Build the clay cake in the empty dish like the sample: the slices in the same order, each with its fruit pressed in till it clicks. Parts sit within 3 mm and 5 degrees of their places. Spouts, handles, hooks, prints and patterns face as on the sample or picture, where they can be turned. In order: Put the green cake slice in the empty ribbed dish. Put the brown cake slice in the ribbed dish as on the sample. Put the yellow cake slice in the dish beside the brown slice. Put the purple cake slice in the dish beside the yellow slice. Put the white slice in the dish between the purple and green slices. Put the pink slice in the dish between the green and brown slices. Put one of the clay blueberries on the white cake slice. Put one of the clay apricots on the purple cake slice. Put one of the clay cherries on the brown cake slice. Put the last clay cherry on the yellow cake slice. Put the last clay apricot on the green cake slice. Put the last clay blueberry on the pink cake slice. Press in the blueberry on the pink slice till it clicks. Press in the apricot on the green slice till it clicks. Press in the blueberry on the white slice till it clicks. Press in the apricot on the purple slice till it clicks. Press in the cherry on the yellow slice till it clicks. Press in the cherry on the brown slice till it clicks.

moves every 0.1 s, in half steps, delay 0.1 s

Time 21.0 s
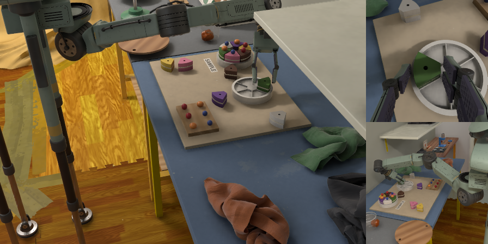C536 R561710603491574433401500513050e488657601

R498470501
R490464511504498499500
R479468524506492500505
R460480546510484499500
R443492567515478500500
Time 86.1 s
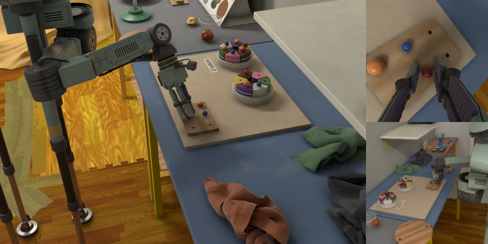C536 R498716565536584459460475412024e402669538

R500500500500500500476
hold
hold
hold
hold
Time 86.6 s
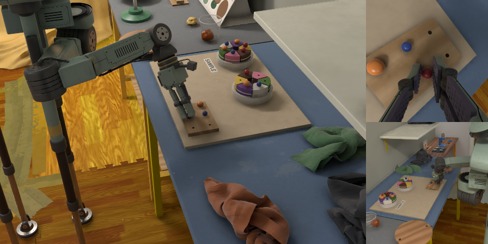C536 R498716565536584459460475412018e402669538

hold
hold
hold
R500480500
R505456503500498500500
R519434518501492502500
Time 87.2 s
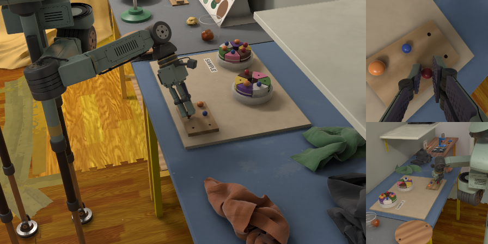C536 R498713565537584460460475412017e402668538

R538422535501484502500
R557430551500476500500
R570450562499470498500
R576472569499468498500
R578490570500466500500
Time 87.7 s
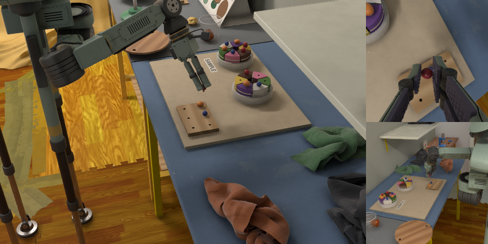C536 R512696578543584468478475406017e415660540

R580498570500466500500
R580502570501466498500
R578506570501466498500
R576510567499468498500
R559510553499474498500
